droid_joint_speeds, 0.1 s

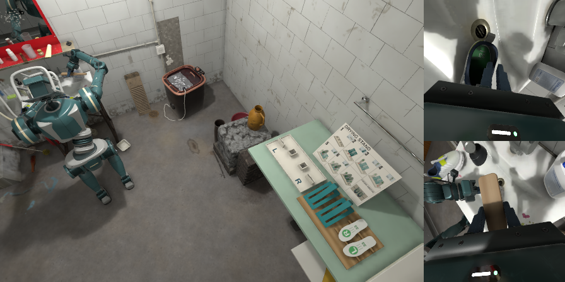R joints 93 39 -92 59 123 -72 -30, 619 -207 878, 13 58 -81, 72 -61 -32, 39. L joints 59 4 -67 62 44 -55 102, 620 -68 704, 48 -38 -79, 57 -55 61, 10. Torso joints 253. Base. Camera -1416 -145 2292, 44 -34 -83, -61 -79 0

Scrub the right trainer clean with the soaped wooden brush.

[0.00, 0.00, 0.00, 0.00, 0.00, 0.00, 0.00, 0.73, -0.01, 0.00, 0.00, -0.01, 0.00, 0.01, -0.01, 0.69, 0.000, 0.000, 0.000, 0.00]
